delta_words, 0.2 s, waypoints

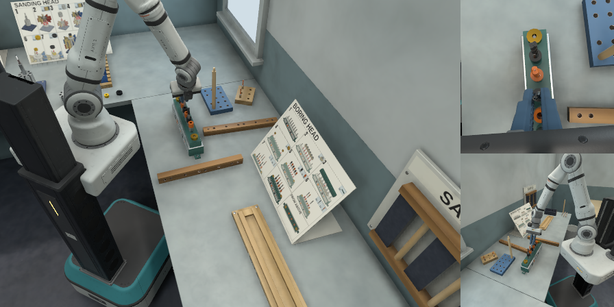R -149 850 1080, -15 90 41, 94 0 34, 8. Base. Camera 1019, 3 73 68, 100 -4 0

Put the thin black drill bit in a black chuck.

R down 26 tipaway 0 close 8 B500500501
